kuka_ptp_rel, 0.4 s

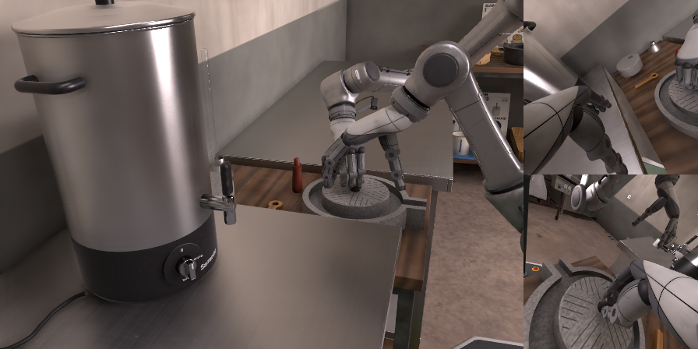R joints 30 30 -43 109 76 -76 -45, 479 -34 875, -7 9 -99, -24 96 11, 11, tips 16 36 134, 25 65 136, 7 62 134, -11 59 132. L joints 3 0 -17 144 -10 -111 11, 439 211 998, 0 0 -100, -100 0 0, 104, tips 9 10 133, 25 -112 135, 6 -113 135, -11 -113 131. Torso joints 829. Base. Camera 392 978 1366, 27 -86 -42, -96 -28 -5

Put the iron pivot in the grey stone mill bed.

R: PTP_REL {A1 -0.38, A2 -0.33, A3 -0.48, A4 -1.27, A5 -0.34, A6 0.68, A7 -1.21}
R: GRIP(0.0)
